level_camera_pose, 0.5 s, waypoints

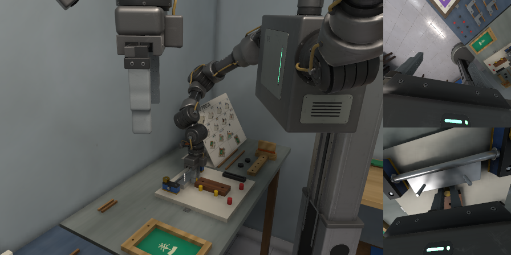R 26 667 1130, 0 100 0, 50 0 86, 15. L -55 116 378, 0 100 0, -2 0 100, 110. Base. Camera 703, 1 36 93, 100 -2 0
R507667532500600500550500586015 L486529344500600500498500600110 B500500500

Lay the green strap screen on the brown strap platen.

R507666532500600500550500587030
